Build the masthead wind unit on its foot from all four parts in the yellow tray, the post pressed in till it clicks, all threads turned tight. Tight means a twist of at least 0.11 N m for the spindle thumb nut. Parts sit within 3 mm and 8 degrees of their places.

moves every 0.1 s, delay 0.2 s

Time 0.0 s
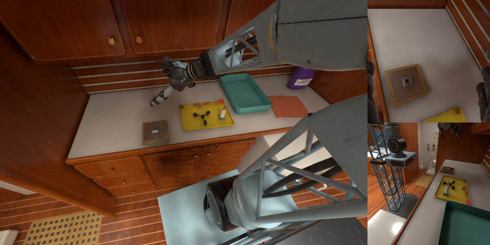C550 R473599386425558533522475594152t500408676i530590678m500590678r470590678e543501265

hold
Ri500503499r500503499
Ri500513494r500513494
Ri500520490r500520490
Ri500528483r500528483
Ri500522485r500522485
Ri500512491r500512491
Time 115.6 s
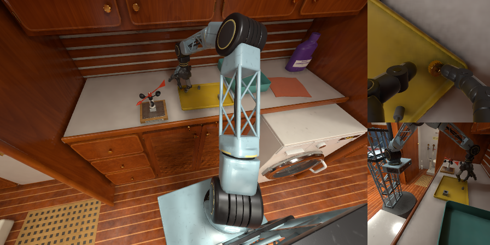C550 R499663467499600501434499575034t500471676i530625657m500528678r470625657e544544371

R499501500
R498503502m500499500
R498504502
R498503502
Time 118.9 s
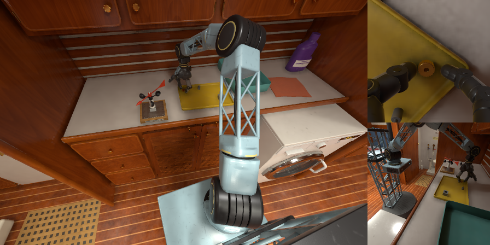C550 R499664468500600501434499575031t500472676i530625657m500526678r470625657e544546373

Rt500505500m500495500
Rt500505500
R499501500500500500500t500504498i500500501m500493497
Rt500514495i500495505m500478491r500494505
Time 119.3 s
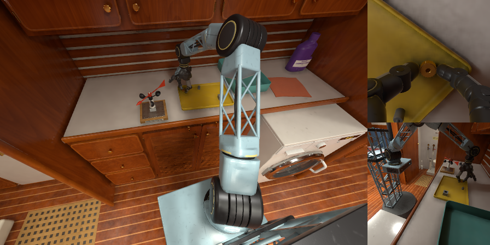C550 R499664467500600500434500575022t500475676i530625657m500521679r470625657e544546373

R500500500t500521491i500493506m500467484r500493506
R500491500t500522491i500491508m500468484r500492506
R500480501i500492506r500492506
R500465500i500492506r500492506
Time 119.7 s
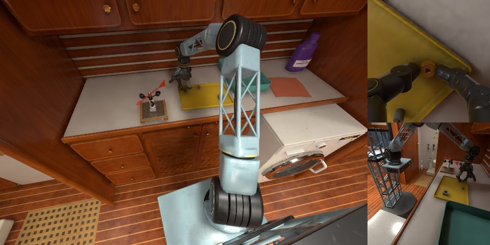C550 R499664467500600500434500575018t500477675i530619662m500518678r470619661e544545372

R500455500i500492506m500469485r500492505
R498448497503497500500t500520492i500492505r500492505
R495449495505493501500m500470485r500492505
R491458490503488500500i500497501r500492505
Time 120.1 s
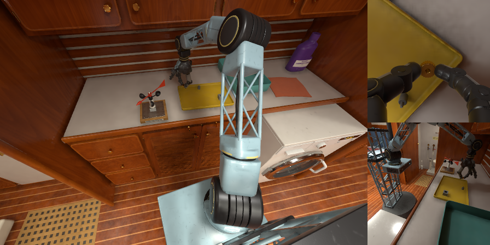C550 R499648467500600501434499575018t500477675i530610669m500518678r470609668e544538366

R489472488500484499500i500495503r500492505e503491490
R486483487497482499500i500494503r500492504
R487487487496481499500i500493503
R486489487497481499500
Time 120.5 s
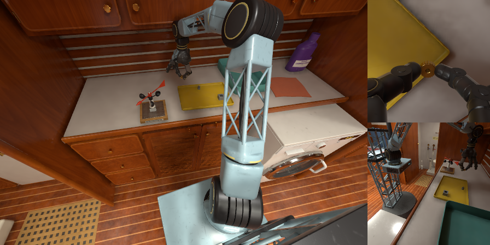C550 R495632463499600505420496560018t500477675i530604672m500518678r470600674e545533360

R486491487498481499500i500496502r500498501
R487491486499481500500
R487491486499481500500
R486491486499481500500
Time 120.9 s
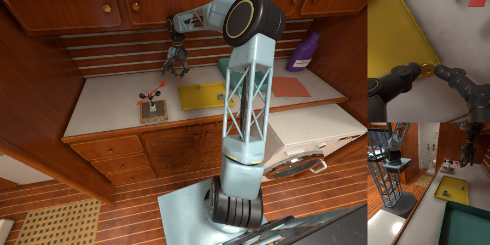C550 R489628457500600501406500535018t500477675i530597675m500518678r470596676e545531358

R486491486500481500500
R487491486500482500500
R487491486500482500500
R487492486499481500500
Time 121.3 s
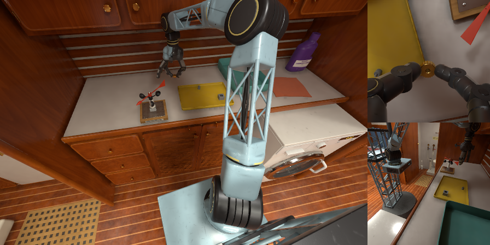C550 R484624452500600500401500510018t500477675i530596676m500518678r470595676e545530356

R486492486499481500500
R486492486500481500500e503498498
R486493486500481500500
R487494486500481500500
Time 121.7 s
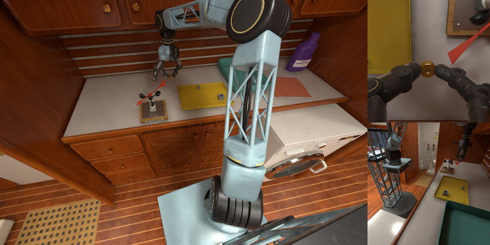C550 R478620445500600500402500478018t500477675i530596676m500518678r470595676e545528354

R486494486500481500500
R486495486500481500500
R487495486499481500500
R487496486499482500500
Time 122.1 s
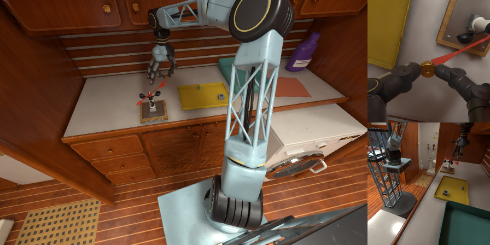C550 R472618439500600500413500451018t500477675i530596676m500518678r470595676e546527352

R486497486500482500500
R486497486500481500500
R486498486500481501500
R486500486500481501500
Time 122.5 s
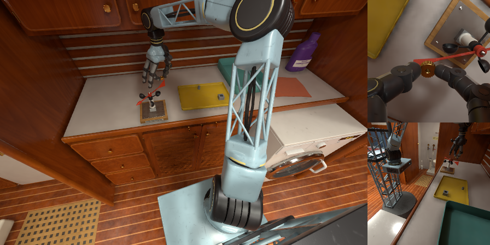C550 R467616433500600500427500431018t500477675i530596676m500518678r470595676e546526352

R487500486500481500500e503503504
R487501486500481500500
R487503486499481500500
R487503486499481500500
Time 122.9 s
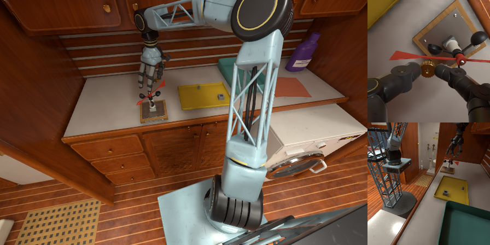C550 R460616427500600500453500411018t500477675i530596676m500518678r470595676e547527353

R486503486500481500500
R487502486500481500500
R487503486500482500500
R487503487500483501500
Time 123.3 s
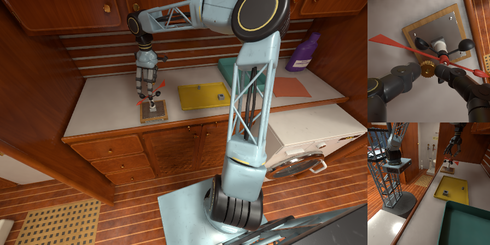C550 R454618421500600500481500402018t500477675i530596676m500518678r470595676e546528354

R489503489500485501500
R492501491500488500500
R495501494500492500500
hold
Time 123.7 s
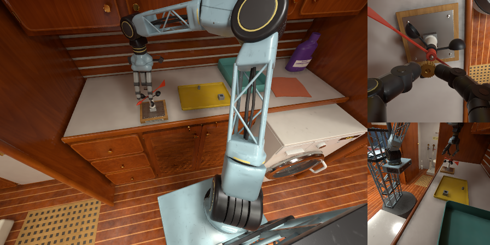C550 R449619415500600500505500400018t500477675i530596676m500518678r470595676e546529356

R500500499
hold
hold
R503505501
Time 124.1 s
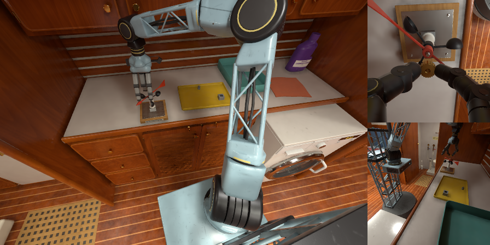C550 R448619414500600500510500401018t500477675i530596676m500518678r470595676e546529356

R506510501
R506511501
R504510501
R502509500500500499500
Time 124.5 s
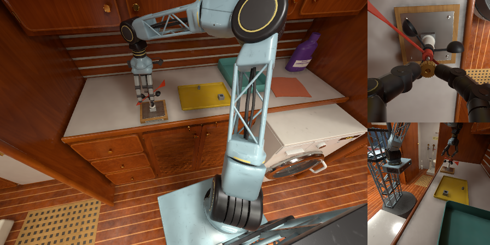C550 R450622415500600500510500400018t500477675i530596676m500518678r470595676e547530356

R501508500
R500504500
hold
hold
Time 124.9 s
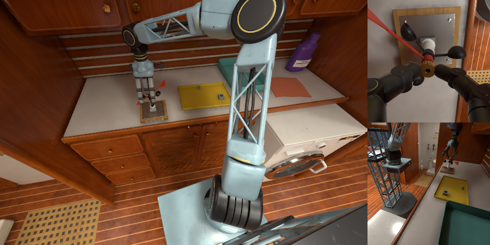C550 R451625415500600500510500401018t500477675i530596676m500518677r470595676e547530357

R500501500500501500500t500523490i500499500m500467483
R500501500500504500500t500524489m500465482
R500501500500509500500
R500501500500516500500
R500501500500529500500e493493492
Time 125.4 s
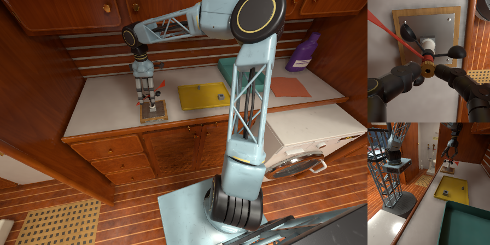C550 R451625415500600500508500400017t500477675i530595676m500518677r470595676e547530357

R500501500500541500500
R500501500500546500500
R500501500500547500500
R501501500500548499500
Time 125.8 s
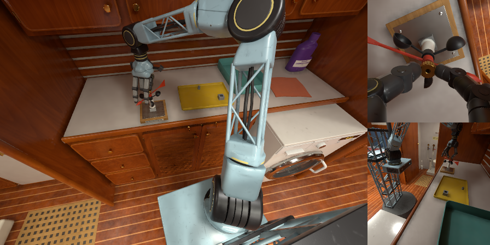C550 R450626415500600499459499409017t500477675i530595676m500518677r470595676e542526352

R501501500500548499500
R501501499501547500500e487491487
R501500499501546500500
R501500499500545500500
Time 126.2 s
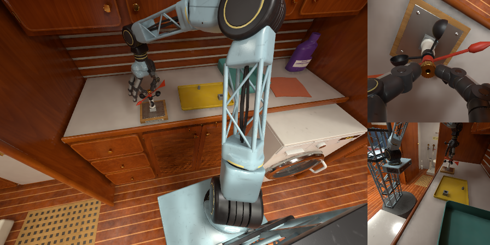C550 R450626415500600499413500450017t500478675i530595676m500518677r470595676e536522347

R500501499499545500500
R501500499500545499500
R501500499500545499500
R500500499500546500500
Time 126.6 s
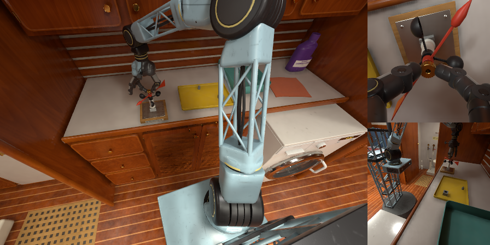C550 R451626415500600500401500516017t500478675i530595676m500518677r470595676e531519341

R500500499500546500500
R500500498500545499500e491498493
R500500498500545500500
R500500499500545500500
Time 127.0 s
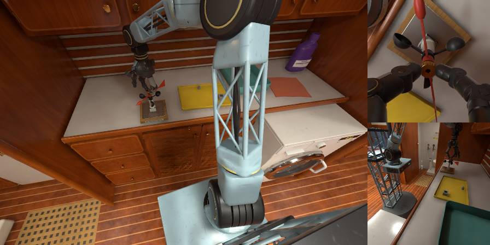C550 R451626415500600500440500580017t500478675i530595676m500518677r470595676e525517336

R499500499499544500500
R499500499499543500500
R500500499500543500500
R499500499500543500500
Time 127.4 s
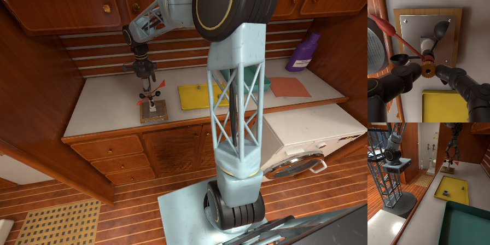C550 R451626415500600500503500600017t500478675i530595676m500518677r470595676e521516333

R499500499500543500500
R499500499500543500500
R499500499500543500500
R499500499500543500500e494499497
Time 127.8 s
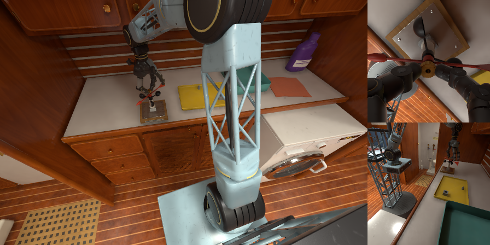C550 R451626415500600500563500577017t500478675i530595676m500518677r470595676e517515330

R499500500500543500500
R499500500500543500500
R499500500500543500500
R499500500500540501500
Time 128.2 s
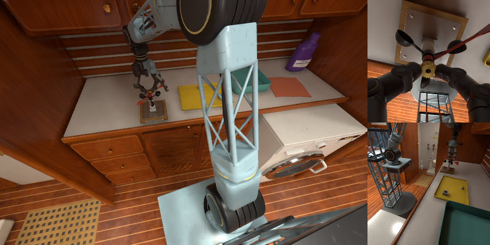C550 R451626415500600500595500531017t500478675i530595676m500518677r470595676e514515328

R499500500500525501500
hold
hold
R499500500500499500500
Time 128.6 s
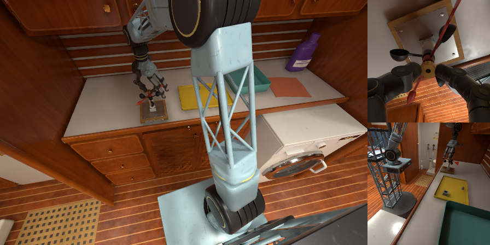C550 R451626415500600500597500476017t500478675i530595676m500518677r470595676e511514326

Rt500518493m500472487
R499500500500498500500t500506498m500490497
R499500500500497500500t500499500m500500501
R500500501500495500500m500500499
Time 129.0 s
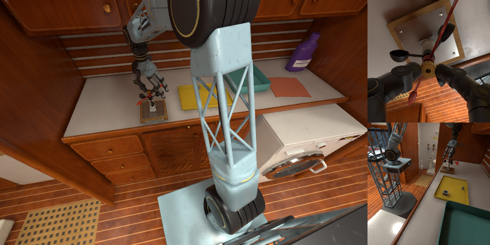C550 R451626415501600500597499476018t500478675i530595676m500519678r470595676e511514326

R500501500500490501500t500499500m500500499
R500501500500477501500t500499500
R500500500500464500500t500497500m500501500
R500500500500457500500t500496500m500502500
